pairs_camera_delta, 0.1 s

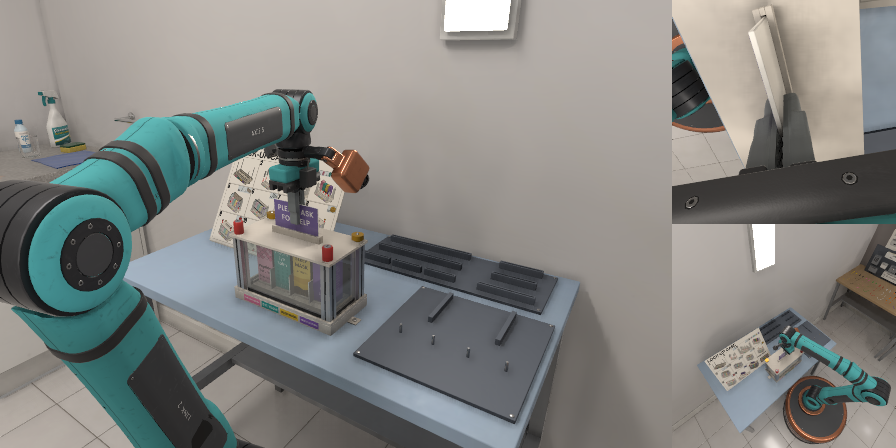R -84 -14 977, 1 93 37, 57 -31 76, 2. Base. Camera 1377, -1 -93 -37

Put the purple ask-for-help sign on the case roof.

position x=+1 y=+8 z=+3 rotation rx=+0.1 ry=+0.0 rz=+0.0 grip=-2 | base forward=+0 left=+0 turn_left=+0.0
